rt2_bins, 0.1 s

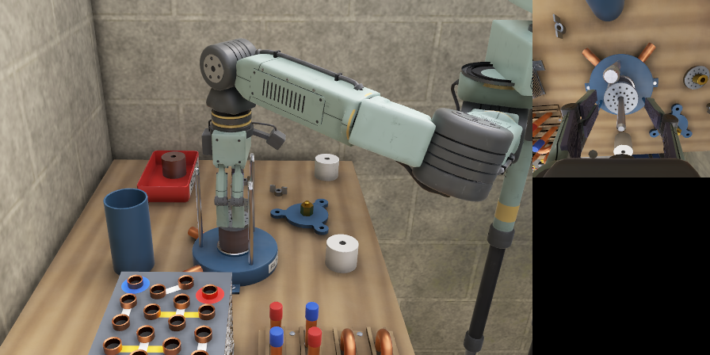R 674 133 108, 0 0 -100, -1 -100 0, 76. Base. Camera 564 933 568, 6 -89 -45, -100 -7 0

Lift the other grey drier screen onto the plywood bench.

0 128 128 125 128 128 128 94 128 128 128
